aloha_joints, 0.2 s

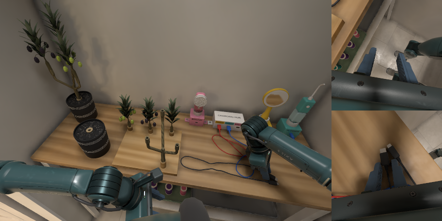R joints 47 34 -64 78 -136 110 154, 447 -310 15, -22 -45 -86, -89 45 0, 21. L joints 45 50 -89 133 -141 52 11, 271 49 55, 13 -53 -84, -97 -25 0, 42. Torso joints 495. Base. Head 8 42. Camera 112 12 580, 73 11 -67, 14 -99 0
[0.780, 0.880, -1.559, 2.321, -2.452, 0.910, 0.196, 0.39, 0.828, 0.595, -1.122, 1.370, -2.381, 1.917, 2.686, 0.19, 0.495, 0.000, 0.000, 0.000, 0.143, 0.735]

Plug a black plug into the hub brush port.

[0.780, 0.880, -1.560, 2.321, -2.453, 0.910, 0.196, 0.39, 0.821, 0.613, -1.120, 1.385, -2.378, 1.913, 2.684, 0.19, 0.495, 0.000, 0.000, 0.000, 0.143, 0.734]
